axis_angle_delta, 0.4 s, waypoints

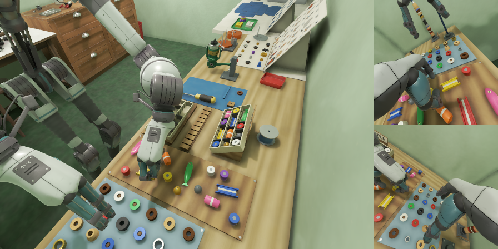R 584 -333 171, 0 0 -100, 100 0 0, 119, tips 21 -14 152, 30 130 154, 6 130 155. L 631 -141 53, 1 -4 -100, -24 97 -4, 21, tips 24 -29 133, 25 -87 135, 8 -55 93. Base. Camera 876 -366 582, -33 60 -73, 89 45 -3

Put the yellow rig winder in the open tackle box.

right position: 0.0 0.0 0.0; thumb: 0.0 0.0 0.0; index: 0.0 0.0 0.0; middle: 0.0 0.0 0.0
left position: -1.2 -0.8 -5.1; rotation: -0.69 0.14 0.71 0.3; gripper: 2.1; thumb: 0.0 0.0 0.0; index: 0.0 0.0 0.0; middle: 0.1 0.0 0.0
base: 0.0 0.0 0.0
